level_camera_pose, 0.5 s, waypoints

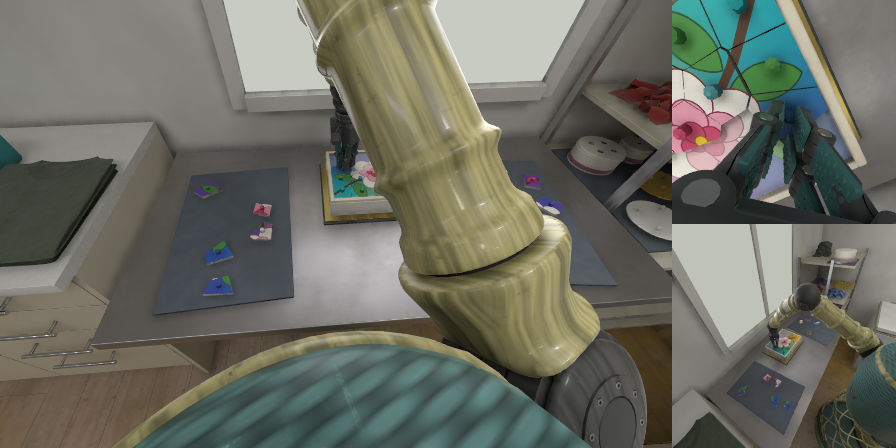R 31 551 713, 1 100 1, -74 0 67, 11. Base. Head -32 50. Camera 1430, 0 77 64, 100 0 0
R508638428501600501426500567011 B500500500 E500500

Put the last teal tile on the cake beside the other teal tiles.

R508638428501600501426500567022
